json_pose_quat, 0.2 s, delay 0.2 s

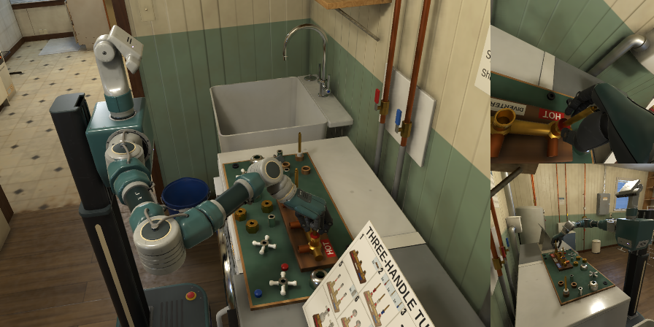R 546 -331 115, 11 -3 -99, 93 -34 11, 21, tips 15 29 124, 24 65 125, 6 65 126, -10 41 63, -21 39 56. Base. Camera 296 -1163 903, 8 83 -55, 99 -13 -6
{"arm": {"position": [0.546, -0.331, 0.115], "rotation": [0.043, 0.818, 0.572, 0.036], "gripper": 0.021, "thumb": [0.015, 0.029, 0.124], "index": [0.024, 0.065, 0.125], "middle": [0.006, 0.065, 0.126], "ring": [-0.010, 0.041, 0.063], "little": [-0.021, 0.039, 0.056]}, "base": [0.000, 0.000, 0.000]}

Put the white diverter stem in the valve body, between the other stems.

{"arm": {"position": [0.546, -0.331, 0.180], "gripper": 0.026, "thumb": [0.015, 0.027, 0.124], "index": [0.024, 0.066, 0.125], "middle": [0.006, 0.067, 0.126], "ring": [-0.010, 0.040, 0.065], "little": [-0.022, 0.039, 0.059]}}
